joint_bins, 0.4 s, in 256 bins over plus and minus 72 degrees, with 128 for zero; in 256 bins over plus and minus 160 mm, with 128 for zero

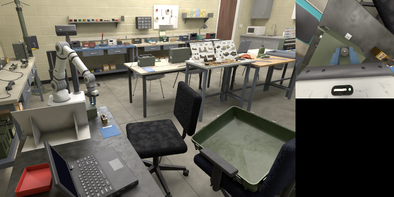R joints -34 21 111 1 48 81, 453 270 790, -1 0 -100, 73 69 -1, 25. Torso joints 305. Base. Camera 1983 175 1448, -86 34 -39, 37 93 -1

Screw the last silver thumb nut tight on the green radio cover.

128 128 128 128 128 208 0 128 128 128 128
